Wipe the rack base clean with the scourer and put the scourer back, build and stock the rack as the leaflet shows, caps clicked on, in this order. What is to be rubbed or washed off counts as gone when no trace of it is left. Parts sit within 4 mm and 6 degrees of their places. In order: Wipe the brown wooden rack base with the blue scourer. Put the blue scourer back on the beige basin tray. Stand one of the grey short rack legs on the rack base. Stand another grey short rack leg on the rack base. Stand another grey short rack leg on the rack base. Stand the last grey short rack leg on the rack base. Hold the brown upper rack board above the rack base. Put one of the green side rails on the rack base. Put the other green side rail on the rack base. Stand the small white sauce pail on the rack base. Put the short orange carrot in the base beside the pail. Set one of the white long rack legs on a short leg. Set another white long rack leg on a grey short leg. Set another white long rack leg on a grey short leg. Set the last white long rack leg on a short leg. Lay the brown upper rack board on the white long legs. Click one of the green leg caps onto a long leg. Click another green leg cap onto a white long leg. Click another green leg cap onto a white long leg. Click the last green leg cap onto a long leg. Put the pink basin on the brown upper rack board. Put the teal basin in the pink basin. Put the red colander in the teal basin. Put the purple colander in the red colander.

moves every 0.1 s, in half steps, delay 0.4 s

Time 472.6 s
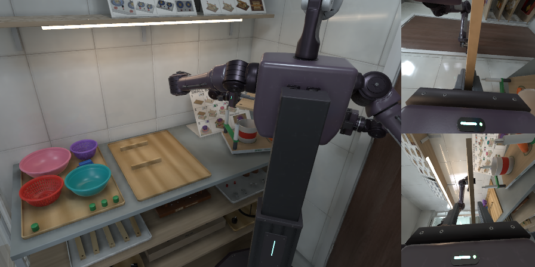C528 R645625531413498549499600503044e685617423 L571626576592503461497600502012e476595531

L474522541499464494500e491520457
Re499506506 L472522539499464496500
L473524535499468496500
L482530522499480494500
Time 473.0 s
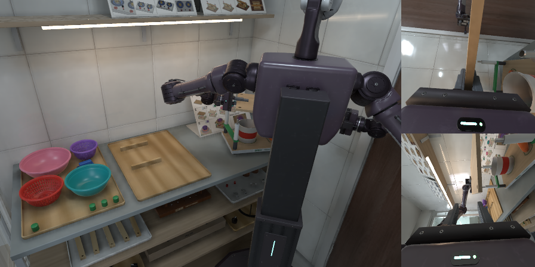C528 R645625531413498549499600503044e685618423 L565632586599504489496600500012e471599519

L492534510501490494500
L500520502
L500504500
hold
